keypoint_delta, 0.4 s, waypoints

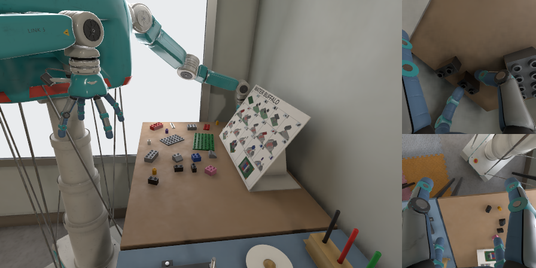R -250 229 511, 0 100 0, 66 0 75, 126, tips 0 -73 123, 72 0 123, 0 72 123, -72 0 123. L 269 461 1132, 21 98 3, -96 21 -19, 28, tips 0 21 123, 96 0 109, 0 -20 123, -96 0 109. Base. Camera 478, 3 42 91, 100 -6 0

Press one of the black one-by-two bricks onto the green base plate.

R500500499 L501500501508497501488502496t500494500i500500500m500505500r500500500 B500500500
